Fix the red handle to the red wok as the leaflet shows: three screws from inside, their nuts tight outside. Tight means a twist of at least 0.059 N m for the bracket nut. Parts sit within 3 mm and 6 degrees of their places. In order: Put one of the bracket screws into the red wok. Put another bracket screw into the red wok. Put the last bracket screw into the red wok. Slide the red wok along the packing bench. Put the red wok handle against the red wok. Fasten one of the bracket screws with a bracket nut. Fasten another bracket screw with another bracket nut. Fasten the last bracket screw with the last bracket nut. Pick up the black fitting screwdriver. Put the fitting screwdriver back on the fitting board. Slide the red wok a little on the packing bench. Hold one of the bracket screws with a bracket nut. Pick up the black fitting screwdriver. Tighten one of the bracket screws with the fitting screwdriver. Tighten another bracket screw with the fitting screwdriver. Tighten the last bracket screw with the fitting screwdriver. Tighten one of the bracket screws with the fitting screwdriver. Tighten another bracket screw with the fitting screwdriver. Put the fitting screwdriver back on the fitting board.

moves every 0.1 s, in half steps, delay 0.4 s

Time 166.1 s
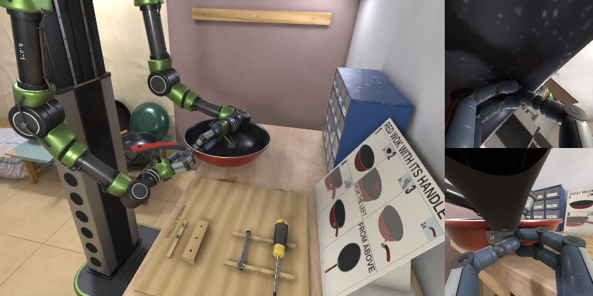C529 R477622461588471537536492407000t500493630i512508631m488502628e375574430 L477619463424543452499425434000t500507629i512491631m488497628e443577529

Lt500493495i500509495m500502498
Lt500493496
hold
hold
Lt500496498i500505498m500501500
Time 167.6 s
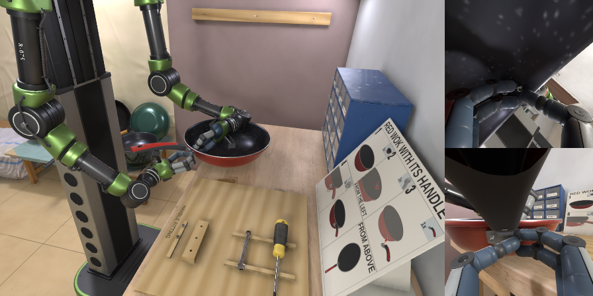C529 R476622461588471537536492407000t500493630i512508631m488502628e374574430 L477619463424544453502428431004t500511629i512487631m488493628e444577529

L502498495592450567500m500499501
L502498495592448567500
L502498495591446565500
L503500496592444562500
L503500496594442561500
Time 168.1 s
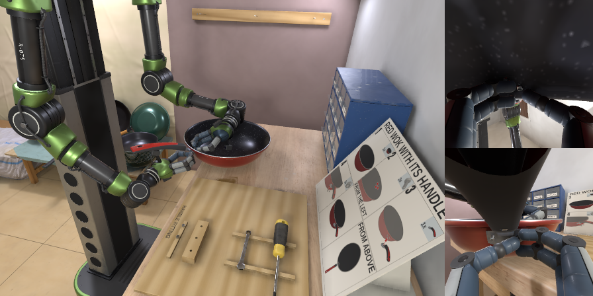C529 R476622461588471537536492407000t500493630i512508631m488502628e375574430 L478618463420539455545490411008t500513630i512488631m488489630e436577531

L505502497595442559500
L504502498597444558500
L504504498596444556500
L504504498598446555500
L502504499591452551500
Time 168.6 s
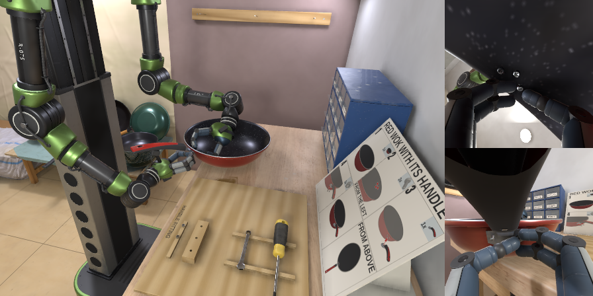C529 R476622461588471537536492407000t500493630i512508631m488502628e375574430 L478618462421534449560558444008t500513630i512488631m488488631e433577533

L499504498582458545500
L497504499557472530500
hold
L498500501
hold
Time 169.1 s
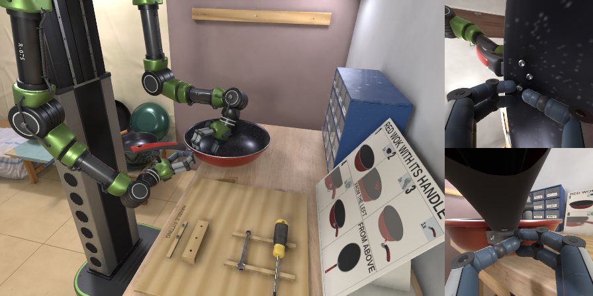C529 R476622461588471537536492407000t500493630i512508631m488502628e375574430 L479619461427539444536592517008t500513630i512488631m488488631e438577531

hold
hold
Lt500498499i500502499m500501499
L496500497t500496498i500503499m500503499
Lt500494496i500505497m500505498
Lt500493495i500506497m500506497
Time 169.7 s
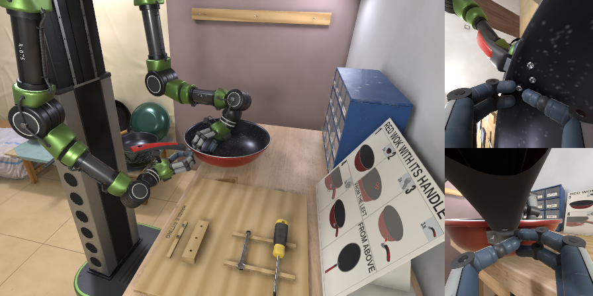C529 R476622461588471537536492407000t500493630i512508631m488502628e374574430 L479620461428543446520588543008t500513630i512488631m488488631e441577528

Lt500494497m500505498
L498500501497500499500t500496499m500503499
L498498501491504495500
L498498501484508490500i500505498
L498498501472514484500t500496498i500506498m500501500
L498498501461520479500
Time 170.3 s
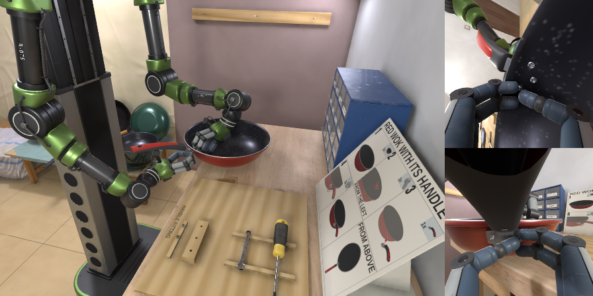C529 R476622461588471537536492407000t500493630i512508631m488502628e374574430 L479620461428543446520588543000t500508626i512491629m488494628e441577528

L496498502448526470500t500495498i500507497
L496496500438532463500m500502500
L496496500429536459500t500495497
L494496501425540454500t500494496i500508496
L495496503422544453500
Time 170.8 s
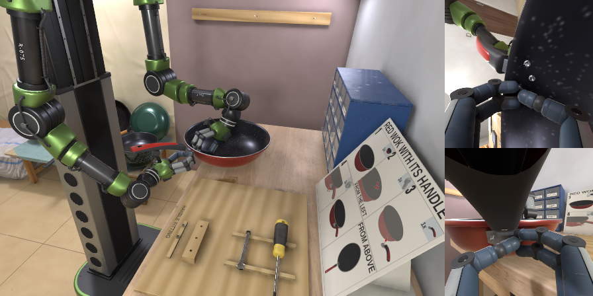C529 R476622461588471537536492407000t500493630i512508631m488502628e375574430 L479620461427541445529591530000t500507627i512491630m488496628e439577530

L495498503421544451500
L495498503420546450500
L496498502422544449500
L495498503421544447500
L495498503423544446500
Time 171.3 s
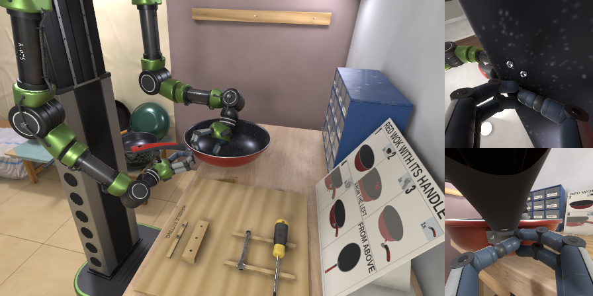C529 R476622461588471537536492407000t500493630i512508631m488502628e374574430 L478619461424535446554580476000t500507628i512491630m488497628e434577533

L495500503422542444500
L497500504422542444500
L497500504422540444500
L495500504422540444500
L495502504420540445500
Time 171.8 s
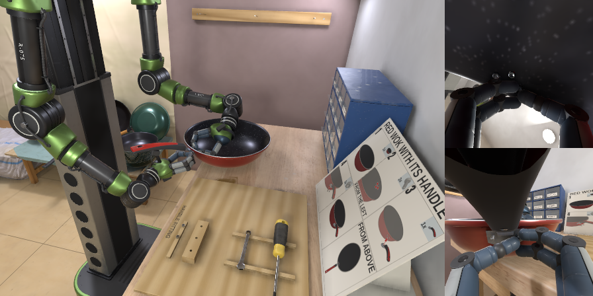C529 R476622461588471537536492407000t500493630i512508631m488502628e374574430 L477618462419536453558531425000t500507628i512491630m488497628e433577533

L497502504420538445500
L497502504426534452500
L497502504433530457500
L499502503443526465500
L499502503456520473500
